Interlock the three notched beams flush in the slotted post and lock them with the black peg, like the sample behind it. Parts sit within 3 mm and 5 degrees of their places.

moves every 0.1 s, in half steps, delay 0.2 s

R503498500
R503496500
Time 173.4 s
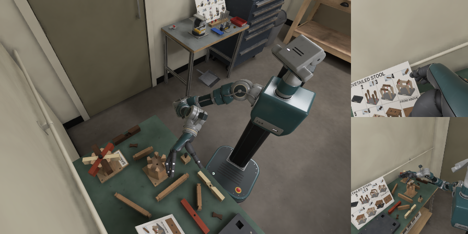C551 R515668322526542413406491467096t515488623i521606624m504606625r487607622l472604602e518707432

R503488500e500490503
R503476500e501478504
R503464500e502464503
R504454499e501456502
R504446499e497450500
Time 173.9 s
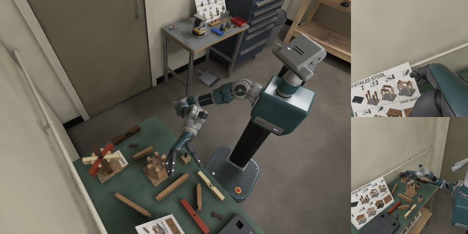C551 R515666322526542413406491467096t515488623i521606624m504606625r487607622l472604602e517705432

R504442499e496448498
R503448500e498452501
R503454500e501456504
R503456500e501456504
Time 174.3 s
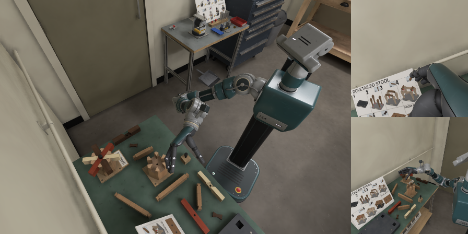C551 R515656322526542413406491467096t515488623i521606624m504606625r487607622l472604602e517695431

R503454500e500456503
R503456500e500458503
R504458499e501460504
R504456499e501458504
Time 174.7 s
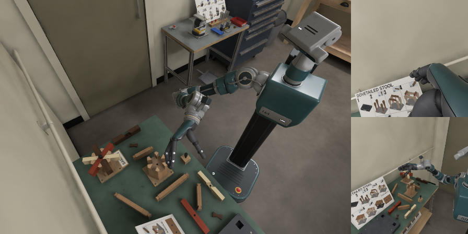C551 R515646322526542413406491467096t515488623i521606624m504606625r487607622l472604602e517686431

R504456499e503458505
R504454502e501456504
R504456502e501458504
R503456500e501458504
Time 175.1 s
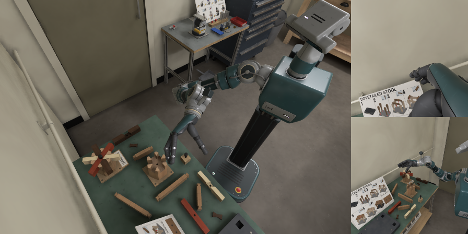C551 R515639322526542413406491467096t515488623i521606624m504606625r487607622l472604602e517678431

R504456499e502456503
R504454499e501454504
R504454499e501456504
R503454500e501456504
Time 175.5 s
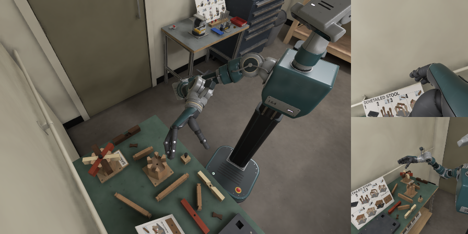C551 R515629322526542413406491467096t515488623i521606624m504606625r487607622l472604602e517669431

R503460500e505460507
R503470500e507466510
R504482499e505478507
hold
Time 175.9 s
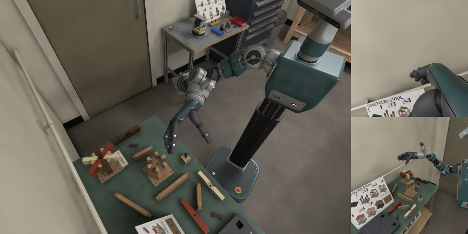C551 R515620322526542413406491467096t515488623i521606624m504606625r487607622l472604602e517660431

hold
hold
hold
R504492502491498487500t500501501i500499501m500498500r500498500l500499501
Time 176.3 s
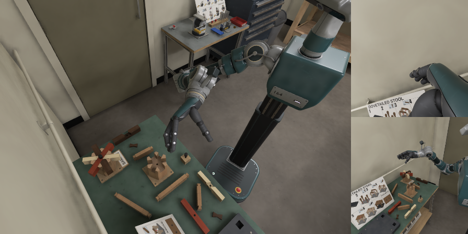C551 R515618322526542413406491467096t515488623i521606624m504606625r487607622l472604602e518657432

R507488503484494474500t500507501i500493501m500493500r500493500l500495503
R505490504480492465500t500511501i500488501m500488500r500488500l500492504
R505490504480492465500t500515501i500486501m500488500r500488500l501492504
R502492503480494465500t500513500i500488500m500488500r500488500l501492504
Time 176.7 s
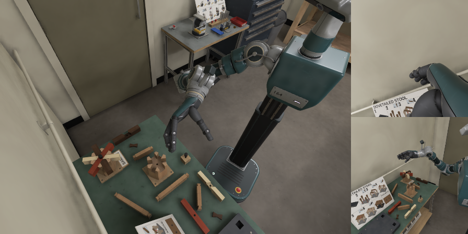C551 R515617322531535412406498466096t515491624i521602625m504603625r488604622l472603603e519659432

R502490503480494465500t500512500i500489500m500488500r500488500l500492503
R502492506480494465500t500506500i500490500m500488500r500488500l500490502e529534496
R502492506480494465500t500506500i500496500m500495500r500495500
R500492507480494465500t500504500i500497500m500496500r500496500l500495500
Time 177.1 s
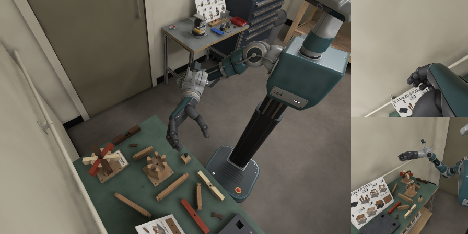C551 R516615323541514410409516461064t515508624i521585626m504587625r488587622l473591608e523664433

R499490508480492465500l500497500
R497492510482492464500t500502500i500497500
R494490509482494464500t500508499i500494499m500497499
R494492509482494464500t500501500i500499500m500499500l500499500
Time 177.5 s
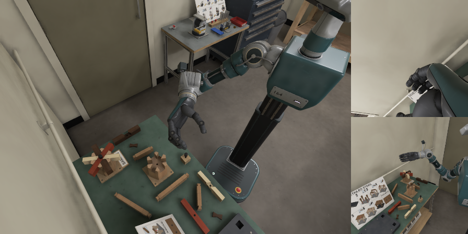C551 R515612324546491412417532454052t515513624i521580626m504580625r488580622l472583609e529671432

R493490510482494464500i500502500
R492492513482494464500e530528486
R490492514482494464500
R490492514482494464500
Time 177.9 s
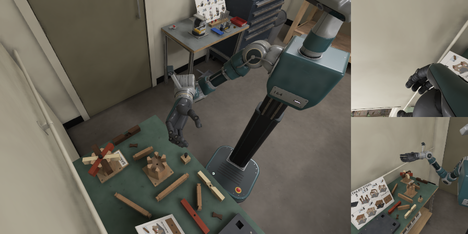C551 R514610326545471416428544446046t515517624i521577625m504578625r488579622l473581609e534676431

R488492514483494466500
R486494515483494466500
R486494515482494464500
R487494516480494465500
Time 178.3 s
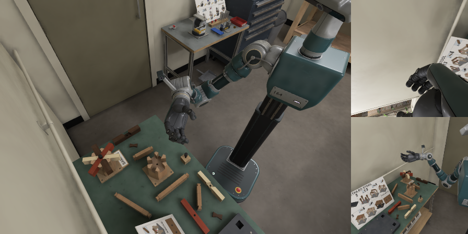C551 R510608329537448423445554437049t515515624i521579625m504579625r488579622l472581609e540681428

R484494516480494465500
R483496517482494464500
R481498518482492464500
R479498519482494464500e528514480
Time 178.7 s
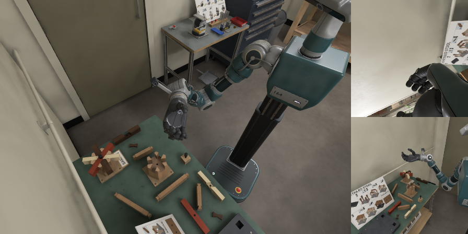C551 R506606333524430432461557427049t515515624i521579625m504579625r488579622l472581609e545684425

R479498519480494465500
R479498519480494465500
R479500519481492467500
R476502522481492467500
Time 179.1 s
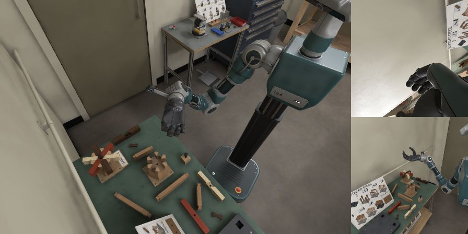C551 R501606336510420441477556420049t515515624i521579625m504579625r488579622l472581609e551687422

R476504522480494465500
R476504522480494465500
R476504522480494465500
R475506523480494465500
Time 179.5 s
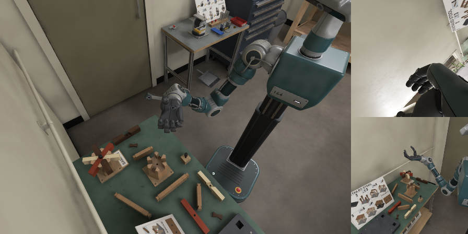C551 R495606341492412453494548412049t515515624i521579625m504579625r488579622l472581609e555689419

R474508526480494465500e515506497
R474508526479492466500e507504510
R473510524479494466500e507504507
R473512524479494466500e509504506
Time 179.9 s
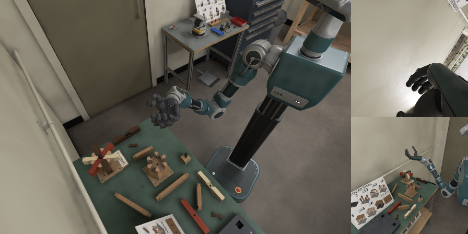C551 R488608346469411465510533406049t515515624i521579625m504579625r488579622l472581609e559691417

R473514524479494466500e506502515
R472514527477494467500e506502515
R472516527477494467500e511504502
R472518527477494467500e512504499
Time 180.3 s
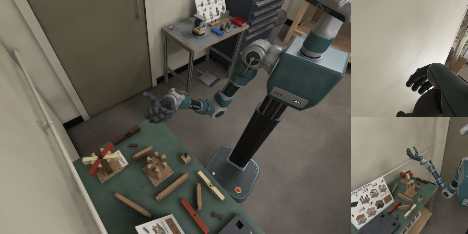C551 R481610352449417476520515403049t515515624i521579625m504579625r488579622l472581609e560691420

R471518525477494467500e505502514
R472520527476496466500e505502514
R472522527474496467500e510502503
R474524528475496468500e513504494
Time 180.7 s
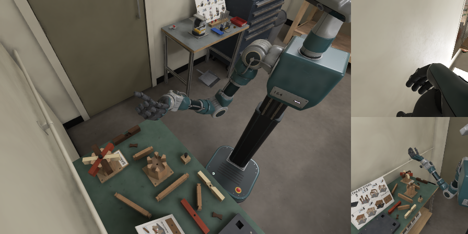C551 R474614357434426485525497403049t515515624i521579625m504579625r488579622l472581609e562692422

R472524527475496468500e511504495
R474526528475496468500e511504495
R474526528474496470500e509502496
R474528528474498470500e509502496
